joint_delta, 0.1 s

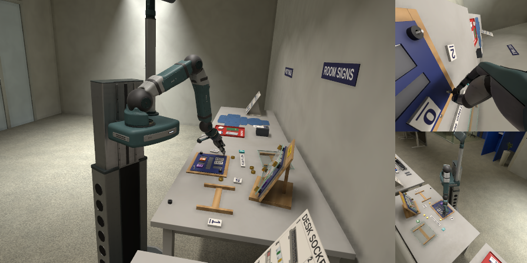R joints -78 55 113 -35 -47, 191 549 47, 50 23 -83, -41 91 0, 5, tips 15 32 124, 16 59 126, 7 45 63. Torso joints 766. Base. Camera 960 -767 606, -57 77 -28, 79 61 5

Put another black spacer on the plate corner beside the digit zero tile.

R499503497502501495t502511497i502489497m500500500 B500500500
